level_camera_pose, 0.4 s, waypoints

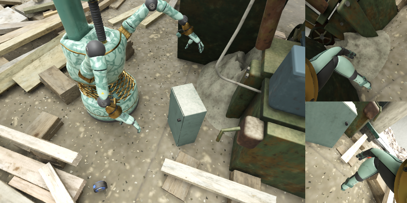R -119 797 451, 0 100 0, 92 0 -38, 81, tips 13 -10 103, 18 89 104, 3 90 105. L 261 757 1003, 0 100 0, -93 0 38, 81, tips 13 10 103, 18 -89 104, 3 -89 105. Camera 1131, -1 80 61, 100 1 0
R470699363500600500592500462081t500500500i500500500m500500500 L565689501500600500407500538081t500500500i500500500m500500500

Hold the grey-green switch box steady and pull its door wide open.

R470712363 L565702501
